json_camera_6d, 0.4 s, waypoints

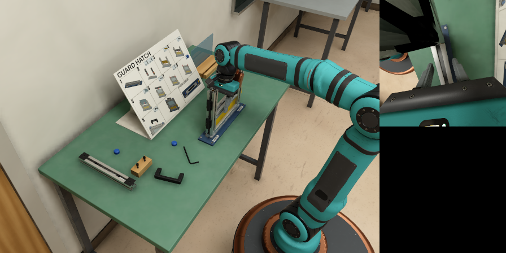R 118 -78 1342, -10 82 57, -84 -37 39, 46. Camera 977, 0 -73 -68
{"arm": {"position": [0.118, -0.078, 1.342], "rotation": [-0.535, 0.437, -0.723, -0.839, -0.374, 0.395], "gripper": 0.046}}

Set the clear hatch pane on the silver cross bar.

{"arm": {"position": [0.117, -0.150, 1.289], "rotation": [-0.536, 0.442, -0.719, -0.839, -0.373, 0.396], "gripper": 0.046}}
